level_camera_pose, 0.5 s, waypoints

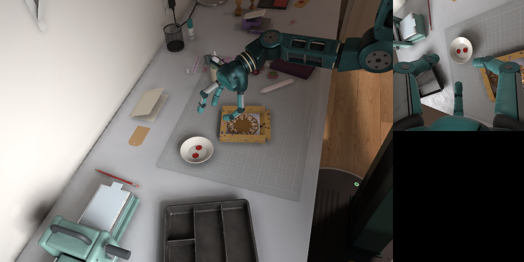R -18 683 667, -50 83 -24, 74 56 38, 70, tips 0 -51 152, 34 20 146, -34 20 146. Camera 1596, -8 75 65, 99 11 0
R496671417450583476574556538070t500500500i500500500m500500500

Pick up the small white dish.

R495671415449582475574557536038t500522485i489494490m513492490
